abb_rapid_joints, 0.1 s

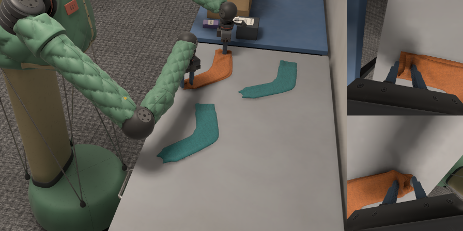R joints 55 15 -82 108 56 -98 133, 558 157 799, 0 0 -100, -70 -71 0, 36. L joints 32 66 -46 106 67 -85 43, 664 493 799, -1 0 -100, 18 -98 0, 32. Torso joints 716. Base. Camera 961 -1402 1919, -22 74 -63, 96 28 -1
T_ROB_R: MoveAbsJ [54.7,14.6,-82.3,108.1,56.3,-97.8,133.2], vmax, fine, tool0;
T_ROB_R: g_MoveTo 36.0;
T_ROB_L: MoveAbsJ [32.0,66.2,-46.2,106.2,67.4,-84.8,42.7], vmax, fine, tool0;
T_ROB_L: g_MoveTo 31.7;
Set_torso [716.1];
Set_base [0.0,0.0,0.0];

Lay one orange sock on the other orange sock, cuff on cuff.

T_ROB_R: MoveAbsJ [56.2,14.2,-80.4,109.3,58.5,-100.2,134.0], vmax, fine, tool0;
T_ROB_L: MoveAbsJ [34.2,66.7,-45.0,107.4,68.9,-87.8,42.8], vmax, fine, tool0;
